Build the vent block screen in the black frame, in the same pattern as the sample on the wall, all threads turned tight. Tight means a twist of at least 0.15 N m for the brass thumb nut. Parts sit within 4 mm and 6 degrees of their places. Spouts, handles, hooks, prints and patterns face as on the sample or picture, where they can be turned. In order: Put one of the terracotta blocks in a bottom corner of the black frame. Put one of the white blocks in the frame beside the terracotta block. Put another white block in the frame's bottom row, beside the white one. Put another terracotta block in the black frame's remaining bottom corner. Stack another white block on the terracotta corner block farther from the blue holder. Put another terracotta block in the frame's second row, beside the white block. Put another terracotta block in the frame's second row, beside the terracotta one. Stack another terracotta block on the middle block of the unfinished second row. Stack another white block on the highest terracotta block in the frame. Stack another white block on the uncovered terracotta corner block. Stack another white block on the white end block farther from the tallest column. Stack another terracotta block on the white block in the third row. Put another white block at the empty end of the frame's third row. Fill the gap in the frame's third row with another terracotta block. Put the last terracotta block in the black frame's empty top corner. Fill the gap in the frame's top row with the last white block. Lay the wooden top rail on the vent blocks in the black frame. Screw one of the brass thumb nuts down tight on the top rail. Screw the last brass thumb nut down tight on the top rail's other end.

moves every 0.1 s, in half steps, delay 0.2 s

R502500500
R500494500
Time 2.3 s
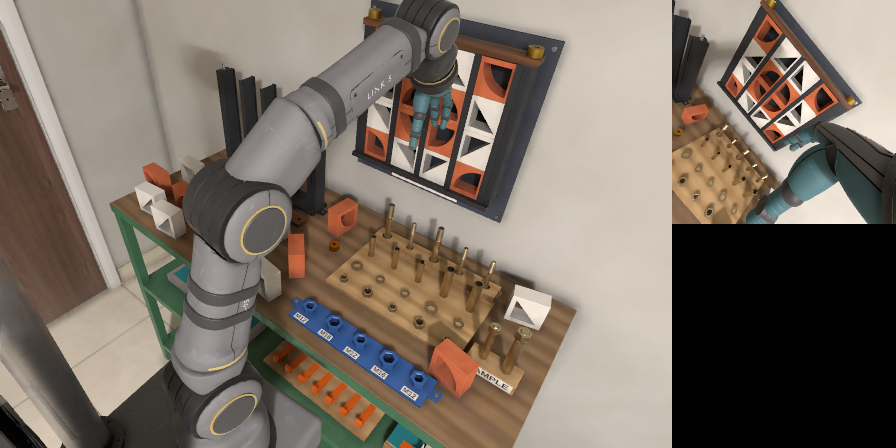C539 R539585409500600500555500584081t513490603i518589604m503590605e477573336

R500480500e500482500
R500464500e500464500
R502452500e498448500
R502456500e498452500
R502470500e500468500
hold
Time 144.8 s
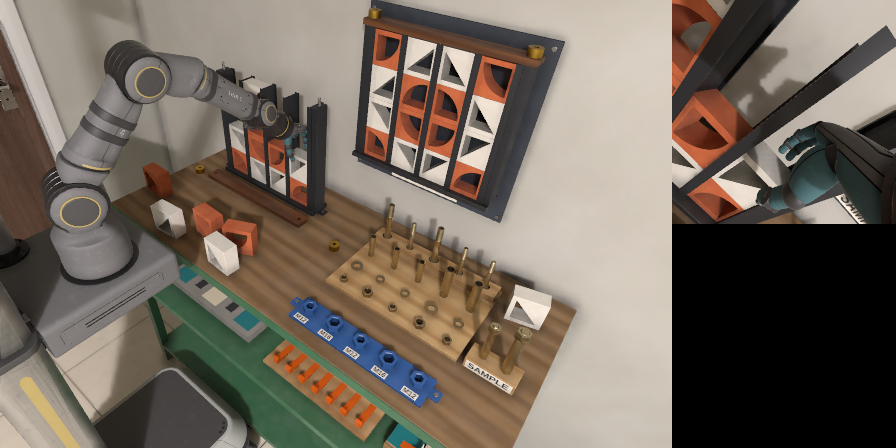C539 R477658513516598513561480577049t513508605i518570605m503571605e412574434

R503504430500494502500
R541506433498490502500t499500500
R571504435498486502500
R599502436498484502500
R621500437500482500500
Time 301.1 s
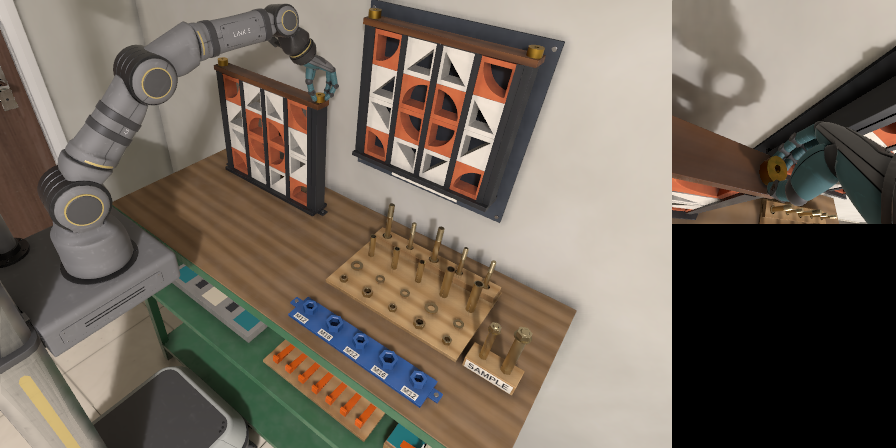C539 R493615511500600500592500540019t508521604i519554605m504552605e415581444

R498498500500544500500t513519495
R498498500500538500500
R498498500500528500500t514519494
R498498502500522500500
R498498502500518500500t516519494
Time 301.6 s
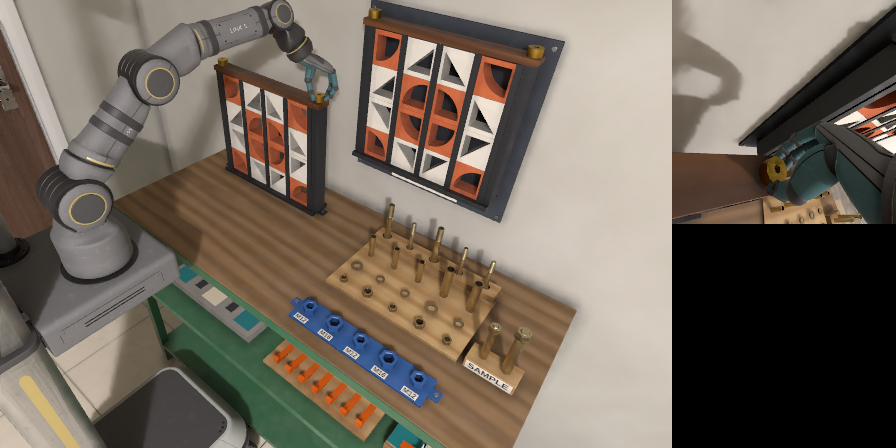C539 R493615511500600501599500513019t507521604i519554605m504552605e414584449

R498498502500518500500
R498498502500516500500
hold
hold
hold
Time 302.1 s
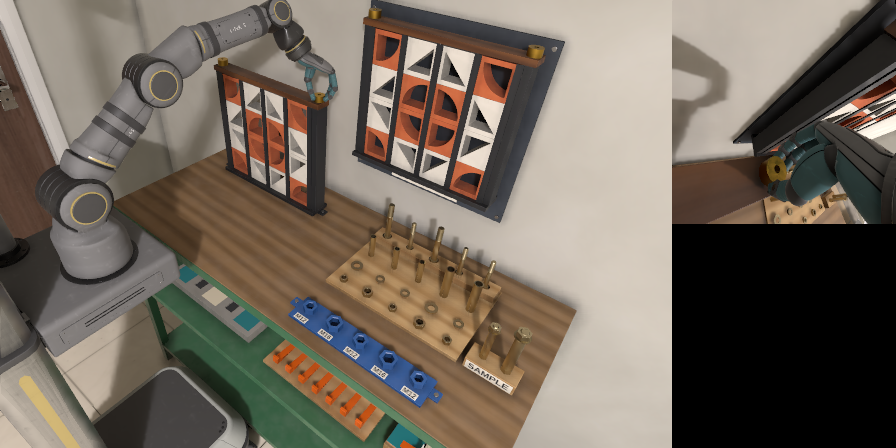C539 R493615511500600500600500503019t507522604i519554605m504552605e414586452

Ri497486495
hold
hold
R500498502t509510498i499493498m500498499
R500496502t500501500i501500500m501500500
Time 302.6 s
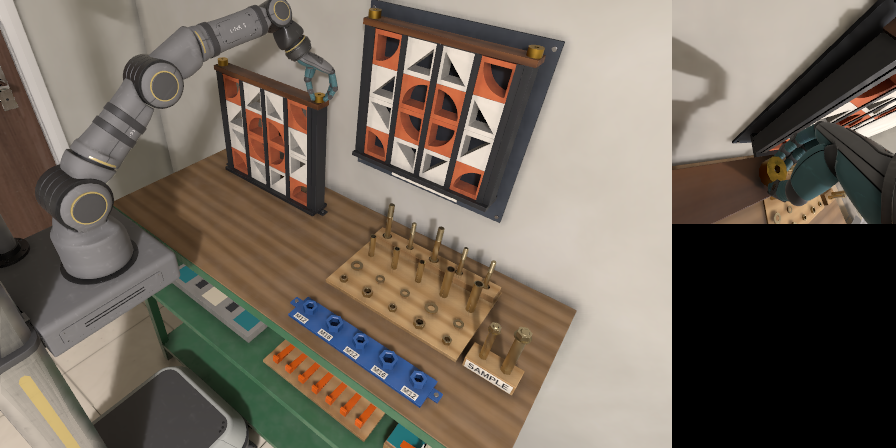C539 R493615511500600500600500502019t507521604i518554605m504552605e414586452

R499496506t499499500i502501500m500503501
R499492506t499499500i501501500m500503501
R498480502t501498500i501501500m500503500
R497470496t501498500i500502500m500503500
R488464484t503492500i500508500m500511499
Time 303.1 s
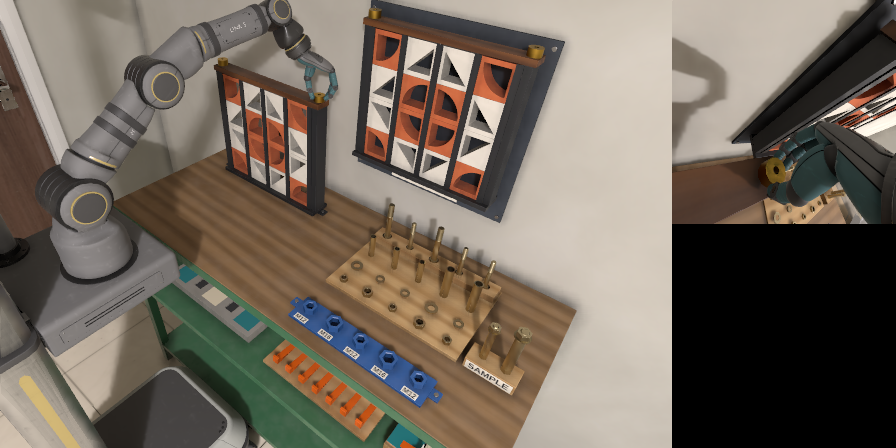C539 R493613511500600501600500501024t506519604i519556605m504554606e415587452

R478468471t504488500i499513500m500516500
R462474451t504485500i499517500m500518500
R449482431t503485500i499517500m500517500
R435486413t502490500
R426488404
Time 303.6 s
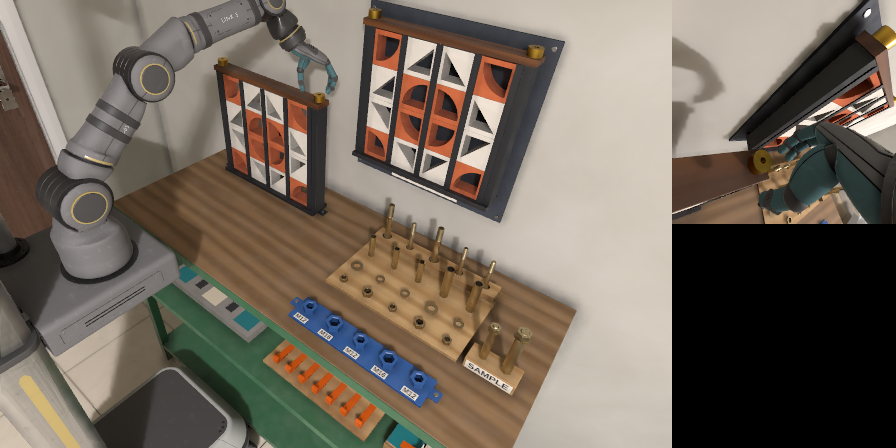C539 R488608505500600501600500502059t511503604i518575606m504575605e409578446

R424490401
R428492406
R438494419498502502500
R452496435
R471498460
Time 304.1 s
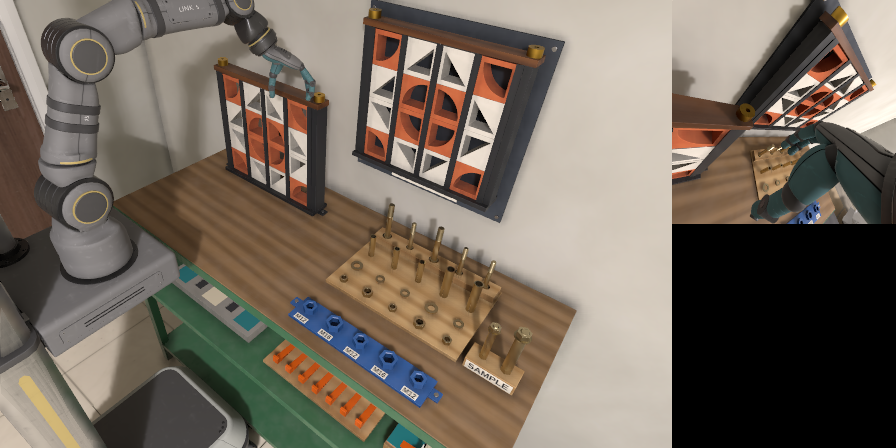C539 R473605487501600501600499502070t512498604i518580606m504581605e393565427

hold
hold
R500500498
hold
hold
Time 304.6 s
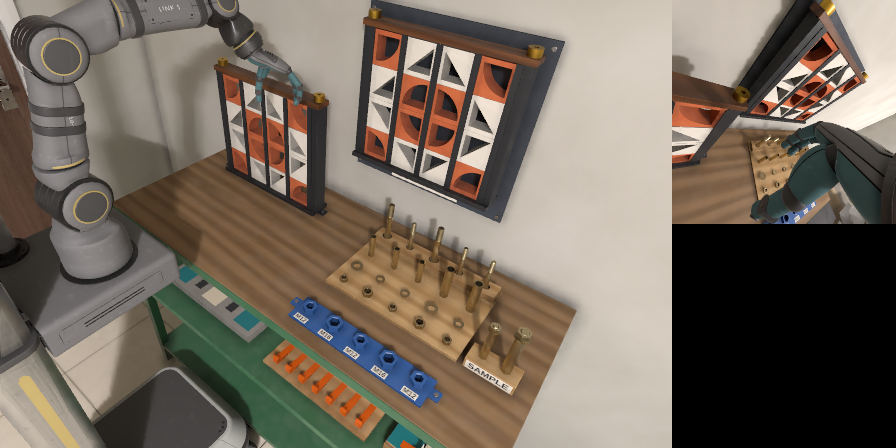C539 R469605482500600500600500501070t512498604i518580606m504581605e389564422

hold
hold
hold
hold
hold
